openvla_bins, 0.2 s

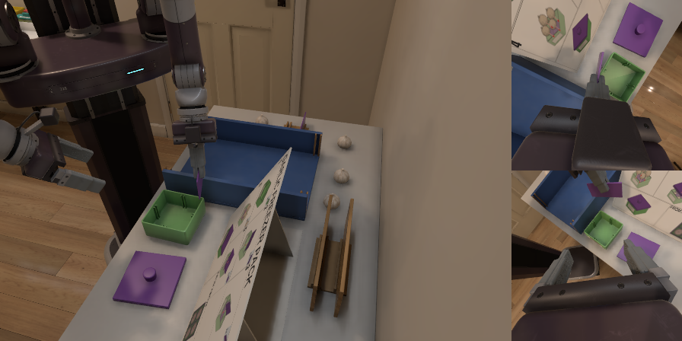R -342 -1 771, 58 29 76, 51 60 -62, 94. L -133 4 879, 6 96 26, -100 7 -2, 2. Base. Camera 751, -2 -74 -67

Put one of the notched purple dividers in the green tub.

128 128 128 128 128 128 255 95 148 134 135 154 150 0 128 128 128
